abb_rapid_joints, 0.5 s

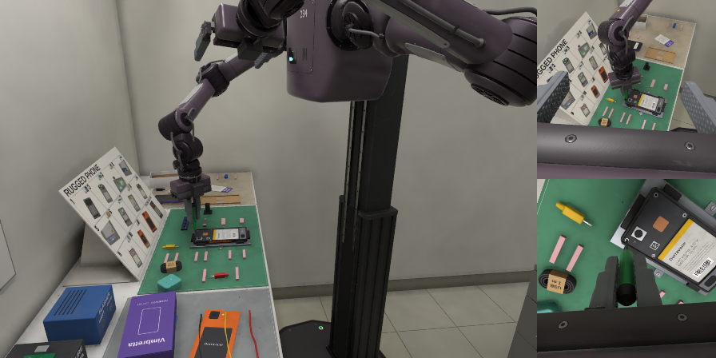R joints 56 30 -90 84 -68 -28 25, 421 -111 102, 0 0 -100, -91 -41 0, 14. L joints -24 71 50 136 -63 44 -119, 352 174 557, 15 -88 -45, -99 -11 -13, 110. Torso joints 934. Base. Camera 504 862 562, -30 -89 -34, -95 32 0
T_ROB_R: MoveAbsJ [55.8,29.6,-90.1,84.3,-68.3,-27.6,25.3], vmax, fine, tool0;
T_ROB_R: g_MoveTo 14.0;
T_ROB_L: MoveAbsJ [-23.5,71.1,49.5,135.6,-62.9,43.5,-119.4], vmax, fine, tool0;
T_ROB_L: g_MoveTo 110.0;
Set_torso [934.0];
Set_base [0.0,0.0,0.0];

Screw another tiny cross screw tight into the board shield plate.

T_ROB_R: MoveAbsJ [46.5,29.7,-76.6,83.2,-73.0,-35.0,81.2], vmax, fine, tool0;
T_ROB_R: g_MoveTo 0.0;
T_ROB_L: MoveAbsJ [-23.5,71.1,49.5,135.6,-62.8,43.5,-119.3], vmax, fine, tool0;
